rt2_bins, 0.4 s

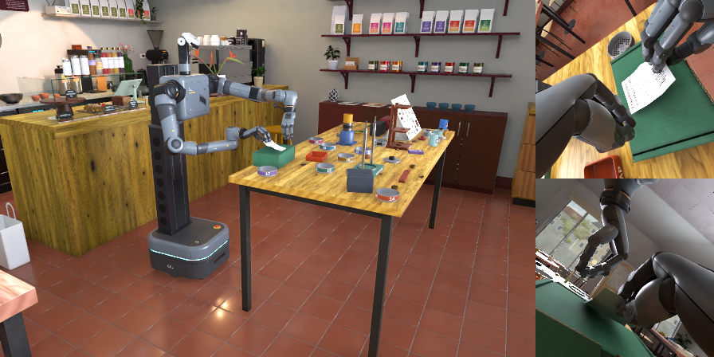R 584 -8 119, 82 -2 -57, 57 -1 82, 0, tips 16 43 122, 24 53 123, 6 55 124, -13 47 119. L 665 66 131, 2 20 -98, -23 95 19, 0, tips 16 -40 123, 24 -52 124, 6 -51 124, -13 -52 121. Base. Camera 1479 -1944 615, -40 86 -32, 91 42 0

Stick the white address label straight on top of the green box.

0 125 128 121 128 128 128 254 128 128 128 128 128 128 128 128 128 128 128 128 120 82 105 128 128 121 255 128 128 128 128 128 128 128 128 128 128 128 128 128 128 128
